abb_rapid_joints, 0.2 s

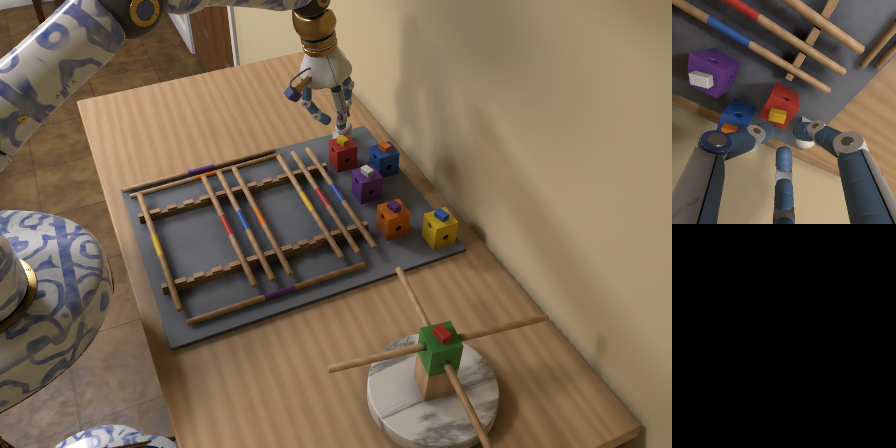R joints -22 59 0 53 -5 57 -65, 682 236 115, 19 0 -98, 1 100 0, 22, tips 0 -20 147, 16 10 147, -16 9 147. Torso joints 573. Base. Camera 272 -706 807, 29 67 -68, 92 -40 0
MoveAbsJ [-22.4,59.5,-0.2,53.2,-4.7,57.3,-64.7], vmax, fine, tool0;
g_MoveTo 22.1;
Set_thumb [0.0,-19.5,146.8];
Set_index [16.3,9.7,146.7];
Set_middle [-16.2,9.3,146.9];
Set_torso [573.0];
Set_base [0.0,0.0,0.0];

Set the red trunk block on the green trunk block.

MoveAbsJ [-23.5,62.9,-0.2,49.7,-5.1,57.0,-63.9], vmax, fine, tool0;
g_MoveTo 22.4;
Set_index [16.2,9.6,146.8];
Set_middle [-16.2,9.2,147.0];
Set_base [0.1,-0.2,0.0];
